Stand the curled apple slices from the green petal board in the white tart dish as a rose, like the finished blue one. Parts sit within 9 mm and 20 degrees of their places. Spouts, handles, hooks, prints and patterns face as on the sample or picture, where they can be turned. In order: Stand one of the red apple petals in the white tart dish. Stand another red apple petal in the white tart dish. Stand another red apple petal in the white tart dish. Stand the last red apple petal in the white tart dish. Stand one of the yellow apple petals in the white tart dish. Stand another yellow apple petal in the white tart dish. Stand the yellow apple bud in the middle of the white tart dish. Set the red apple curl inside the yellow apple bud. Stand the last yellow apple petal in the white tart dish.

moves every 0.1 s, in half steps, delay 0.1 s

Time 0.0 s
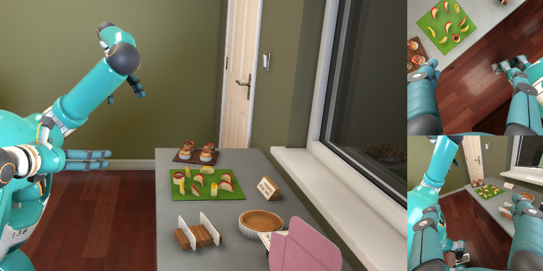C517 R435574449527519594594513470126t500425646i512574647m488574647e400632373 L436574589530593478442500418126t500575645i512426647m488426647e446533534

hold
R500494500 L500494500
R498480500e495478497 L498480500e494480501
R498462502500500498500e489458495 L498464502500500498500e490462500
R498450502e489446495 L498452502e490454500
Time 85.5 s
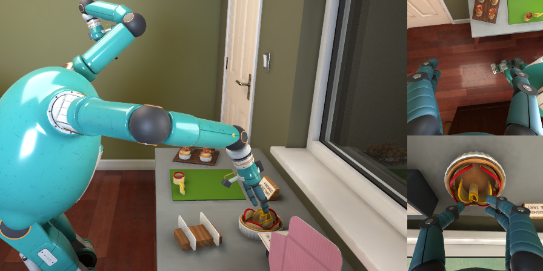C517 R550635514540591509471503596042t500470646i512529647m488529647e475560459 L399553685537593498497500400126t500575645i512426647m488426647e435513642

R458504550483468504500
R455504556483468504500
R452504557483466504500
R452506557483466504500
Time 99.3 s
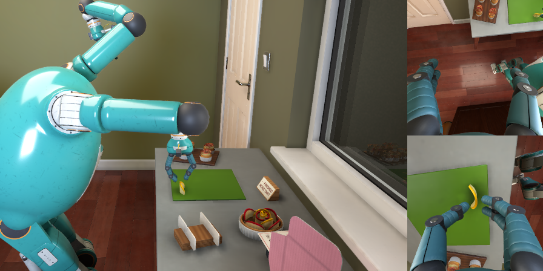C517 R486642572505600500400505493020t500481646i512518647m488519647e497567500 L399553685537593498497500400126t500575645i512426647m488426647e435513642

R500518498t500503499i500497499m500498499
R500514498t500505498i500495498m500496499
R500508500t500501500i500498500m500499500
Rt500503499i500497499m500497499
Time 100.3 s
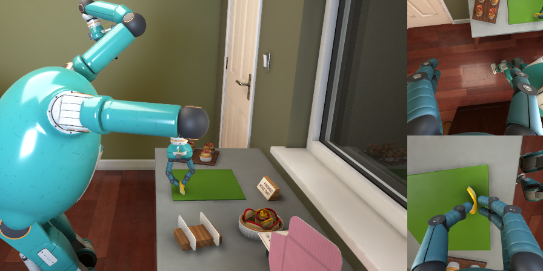C517 R486646572505600500400505493009t500487645i512513647m488513647e497569500 L399553685537593498497500400126t500575645i512426647m488426647e435513642

Rt500505500i500494500m500494500
Rt500505500i500494500m500494500
Rt500505500m500494500
Rt500501499i500499499m500499499
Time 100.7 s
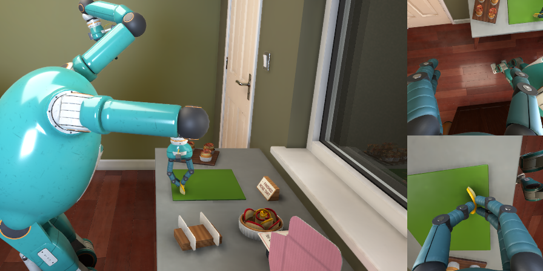C517 R486646572505600500400505493000t500491646i512508648m488508647e497569500 L399553685537593498497500400126t500575645i512426647m488426647e435513642

hold
hold
hold
hold
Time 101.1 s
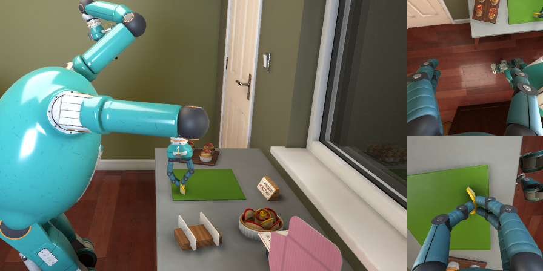C517 R486646572505600500400505493001t500490645i512508647m488508647e497569500 L399553685537593498497500400126t500575645i512426647m488426647e435513642

R502494500
R505484497
R513474487502498500500
R525470473
R541476454500498500500
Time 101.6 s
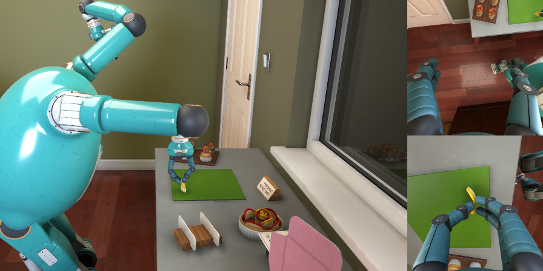C517 R488642570504600501400505493001t500490645i512508647m488508647e497567498 L399553685537593498497500400126t500575645i512426647m488426647e435513642

R556484441
R564488432498498500500
R569488427498496500500
R570488425
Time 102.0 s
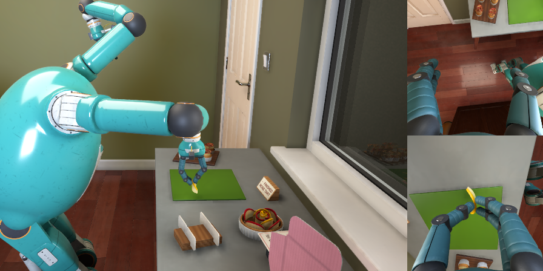C517 R499638558505600501400505491001t500490645i512508647m488508647e492563485 L399553685537593498497500400126t500575645i512426647m488426647e435513642

R570490425500498500500e471480448
R570488425500496498500
R570488425
R570490425498498500500
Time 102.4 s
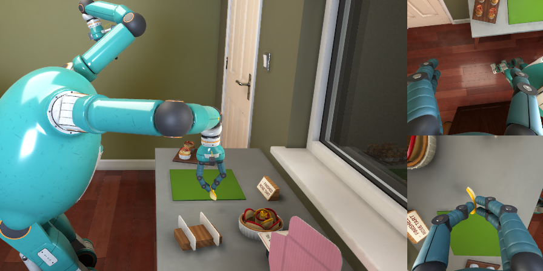C517 R515636542505600501401505489001t500490645i512508647m488508647e486560473 L399553685537593498497500400126t500575645i512426647m488426647e435513642

R570490425498496500500
R570488425
R569488427500498498500
R561490436500498498500
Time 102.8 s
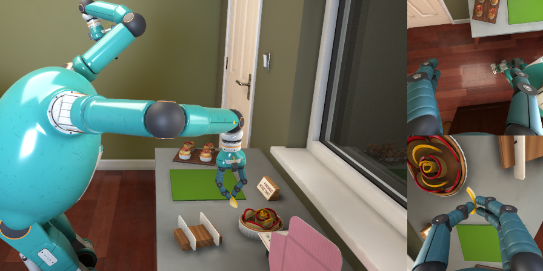C517 R530633525505600500401505487001t500490645i512508647m488508647e482559468 L399553685537593498497500400126t500575645i512426647m488426647e435513642

R551492446498498500500
R535494463498498500500
R521496480
R508498492
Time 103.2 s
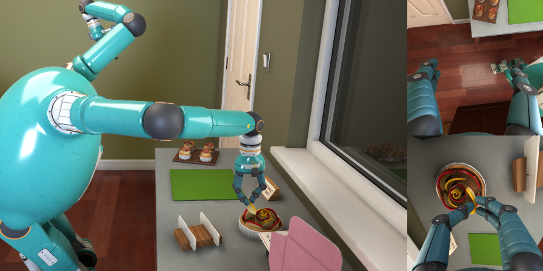C517 R542632514505600501401505485001t500490645i512508647m488508647e481560467 L399553685537593498497500400126t500575645i512426647m488426647e435513642

R502500498
hold
R500500500
R500502500
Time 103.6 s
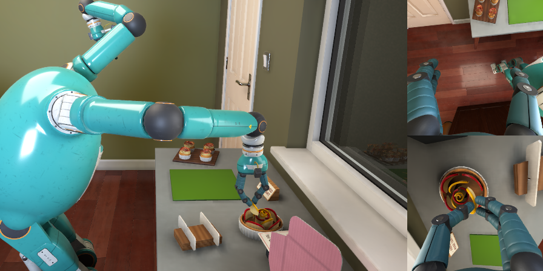C517 R543631513505600500401505485001t500490645i512508647m488508647e482560467 L399553685537593498497500400126t500575645i512426647m488426647e435513642

R498510498e500496500
R498518498502502500500
R500522498
R500526498
